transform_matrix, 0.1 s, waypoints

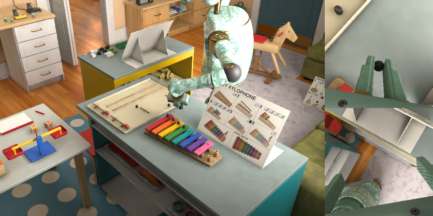R 327 -363 382, 41 -2 -91, -2 -100 1, 110. L 289 456 87, -12 -49 -86, -97 25 -1, 14. Base. Camera 258 2058 1127, 7 -83 -55, -100 -8 0
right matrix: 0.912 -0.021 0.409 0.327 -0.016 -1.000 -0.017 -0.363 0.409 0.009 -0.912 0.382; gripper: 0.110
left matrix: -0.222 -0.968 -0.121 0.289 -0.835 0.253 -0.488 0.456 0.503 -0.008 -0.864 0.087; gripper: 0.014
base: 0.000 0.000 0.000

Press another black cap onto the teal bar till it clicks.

right matrix: 0.911 -0.024 0.412 0.327 -0.018 -1.000 -0.019 -0.363 0.412 0.010 -0.911 0.383
left matrix: -0.145 -0.987 -0.075 0.279 -0.854 0.162 -0.495 0.484 0.500 -0.008 -0.866 0.090; gripper: 0.000
